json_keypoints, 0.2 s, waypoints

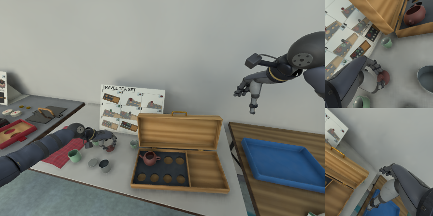R 541 -283 389, 0 0 -100, 100 0 0, 96, tips 15 -12 123, 21 106 124, 4 106 125, -13 107 122, -28 104 102. L 578 345 25, 0 0 -100, -71 71 0, 26, tips 15 -26 124, 24 -67 126, 6 -67 126, -10 -40 66, -21 -39 60. Base. Camera 138 5 637, 81 4 -59, 5 -100 0
{"right": {"points": [540.8, -283.2, 508.8, 482.7, -283.3, 388.9, 598.7, -283.2, 388.8], "thumb": [14.9, -12.0, 123.1], "index": [21.1, 105.6, 124.2], "middle": [3.9, 106.3, 125.3], "ring": [-12.6, 106.7, 121.6], "little": [-28.2, 104.3, 102.2]}, "left": {"points": [577.5, 344.6, 144.7, 561.3, 360.9, 24.7, 594.0, 328.4, 24.7], "thumb": [15.1, -26.3, 124.2], "index": [23.8, -67.4, 125.6], "middle": [6.2, -67.3, 125.6], "ring": [-9.6, -40.5, 65.7], "little": [-21.3, -39.2, 59.5]}, "base": [0.0, 0.0, 0.000]}

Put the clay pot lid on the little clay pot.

{"right": {"points": [540.4, -283.5, 508.9, 482.4, -283.5, 388.9, 598.4, -283.4, 388.9]}, "left": {"points": [577.3, 344.4, 144.3, 561.3, 360.8, 24.2, 594.0, 328.2, 24.3], "thumb": [15.2, -26.4, 124.3], "index": [23.9, -67.9, 125.8], "middle": [6.2, -67.5, 125.7], "ring": [-10.5, -40.5, 65.7], "little": [-20.9, -38.4, 59.6]}}
